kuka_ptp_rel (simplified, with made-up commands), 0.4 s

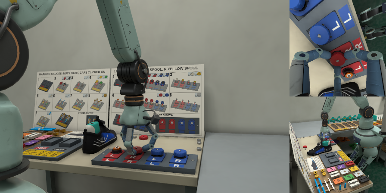R joints 13 29 121 5 22 -138, 384 -93 23, 1 0 -100, -51 86 0, 37, tips 0 -27 132, 23 12 132, -23 13 132. Torso joints 261. Base. Camera -264 -337 265, 95 31 -10, 30 -95 -4

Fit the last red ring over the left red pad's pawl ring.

PTP_REL {A1 -0.01, A2 -0.40, A3 -0.03, A4 -0.09, A5 0.42, A6 0.11}
GRIP(42.7)
SET_thumb({thumb_x 0.0, thumb_y -1.3, thumb_z 0.1})
SET_index({index_x 0.6, index_y 1.0, index_z 0.6})
SET_middle({middle_x -0.7, middle_y 0.9, middle_z 0.6})
